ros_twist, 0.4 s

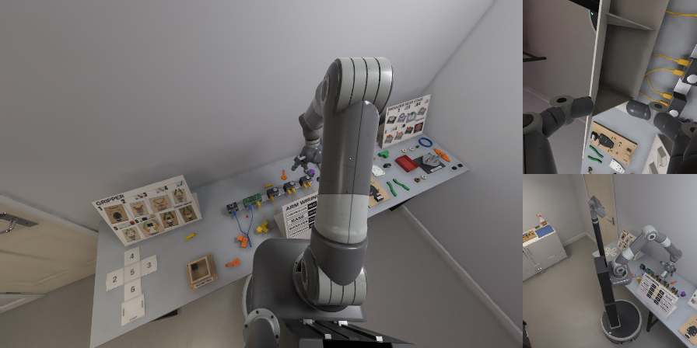R 489 -78 313, -39 -21 -90, 75 49 -44, 40, tips 0 -32 159, 30 124 157, 0 31 161, -30 122 160. Base. Camera 12 159 1043, 56 2 -83, 4 -100 0

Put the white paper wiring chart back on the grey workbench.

twist: {linear: {x: 0.013, y: 0.219, z: 0.094}, angular: {x: 0.51, y: -0.38, z: 1.17}}
gripper: {position: 0.050}
thumb: {thumb_x: 0.000, thumb_y: 0.000, thumb_z: 0.000}
index: {index_x: 0.000, index_y: 0.000, index_z: 0.000}
middle: {middle_x: 0.000, middle_y: 0.000, middle_z: 0.000}
ring: {ring_x: 0.000, ring_y: 0.000, ring_z: 0.000}
cmd_vel: {linear: {x: 0.000, y: 0.000}, angular: {z: 0.000}}
